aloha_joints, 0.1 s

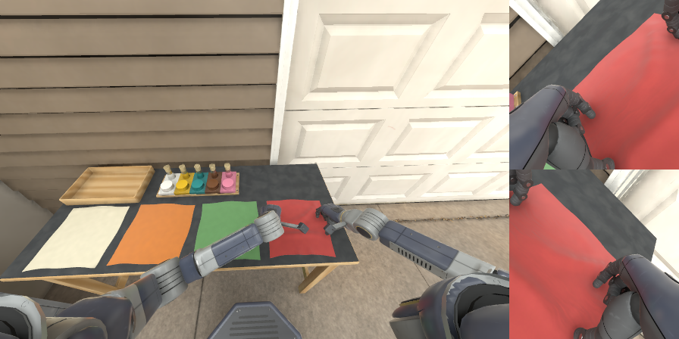R joints 85 69 -121 102 42 -32 31, 429 -296 15, -1 3 -100, 98 21 0, 40, tips 15 9 125, 15 84 125, 7 43 75, -10 40 66, -21 39 59. L joints -3 29 -63 85 -4 -75 57, 435 -97 15, -1 -3 -100, -98 21 0, 40, tips 15 -9 125, 15 -84 125, 6 -44 74, -10 -40 66, -21 -39 60. Torso joints 610. Base. Camera 112 -4 673, 70 -3 -72, -4 -100 0
[-0.045, 0.501, -1.100, 1.480, -0.065, -1.308, 0.992, 0.41, 0.015, -0.009, 0.125, 0.015, -0.084, 0.125, 0.006, -0.044, 0.074, -0.010, -0.040, 0.066, -0.021, -0.039, 0.060, 1.478, 1.205, -2.119, 1.788, 0.740, -0.558, 0.539, 0.42, 0.015, 0.009, 0.125, 0.015, 0.084, 0.125, 0.007, 0.043, 0.075, -0.010, 0.040, 0.066, -0.021, 0.039, 0.059, 0.610, 0.000, 0.000, 0.000]

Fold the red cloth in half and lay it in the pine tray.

[-0.044, 0.497, -1.104, 1.476, -0.072, -1.301, 0.995, 0.39, 0.015, -0.013, 0.125, 0.015, -0.081, 0.125, 0.006, -0.044, 0.075, -0.010, -0.040, 0.066, -0.021, -0.039, 0.060, 1.483, 1.195, -2.126, 1.780, 0.729, -0.548, 0.536, 0.39, 0.015, 0.012, 0.125, 0.015, 0.079, 0.126, 0.007, 0.043, 0.074, -0.010, 0.040, 0.065, -0.022, 0.039, 0.059, 0.609, 0.000, 0.000, 0.000]
